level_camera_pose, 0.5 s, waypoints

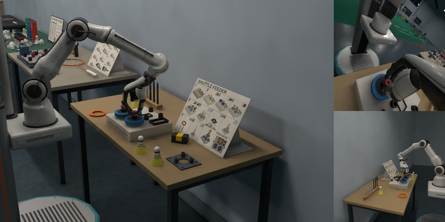R -168 744 2023, 0 100 0, -93 0 37, 24, tips 22 43 177, 34 88 178, 9 89 178, -14 60 80, -31 59 72. Base. Camera 875, 0 35 94, 100 0 0
R458686756500600500407500537024t500500500i500500500m500500500r500500500l500500500 B500500500

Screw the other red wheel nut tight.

R458686756501600501405501467041t499493499i500508500m500508500r500498509l500498507
